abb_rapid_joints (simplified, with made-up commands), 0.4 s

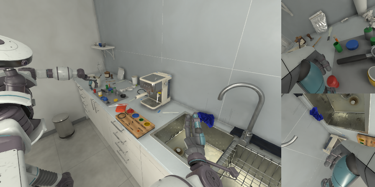R joints 115 91 -111 89 25 54 -117, 681 -590 325, 52 48 70, 47 53 -71, 36, tips 21 30 153, 34 86 155, 9 86 155. L joints 90 87 -80 96 60 -51 50, 655 699 75, 0 0 -100, -88 -48 0, 49, tips 21 -24 153, 33 -93 154, 9 -93 154. Torso joints 488. Base. Camera 217 -811 696, 55 71 -45, 77 -63 -5
T_ROB_R: MoveAbsJ [114.6,91.3,-111.2,89.0,25.2,53.9,-117.1], v10, fine, tool0;
T_ROB_R: g_MoveTo 36.0;
T_ROB_R: Set_thumb [21.4,29.7,153.3];
T_ROB_R: Set_index [33.7,85.7,154.7];
T_ROB_R: Set_middle [8.9,86.4,154.8];
T_ROB_L: MoveAbsJ [89.7,87.4,-79.8,95.6,59.9,-51.0,49.7], v10, fine, tool0;
T_ROB_L: g_MoveTo 48.9;
T_ROB_L: Set_thumb [21.3,-23.7,152.9];
T_ROB_L: Set_index [33.3,-93.4,154.2];
T_ROB_L: Set_middle [8.9,-92.6,154.5];
Set_torso [488.1];
Set_base [0.0,0.0,0.0];

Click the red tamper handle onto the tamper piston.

T_ROB_R: Set_thumb [21.3,29.6,153.3];
T_ROB_R: Set_middle [9.0,86.3,154.7];
T_ROB_L: MoveAbsJ [88.0,86.7,-80.4,94.9,58.5,-48.9,51.2], v60, fine, tool0;
T_ROB_L: g_MoveTo 38.2;
T_ROB_L: Set_thumb [21.4,-28.3,152.9];
T_ROB_L: Set_index [33.3,-87.3,154.2];
T_ROB_L: Set_middle [8.9,-84.8,154.5];
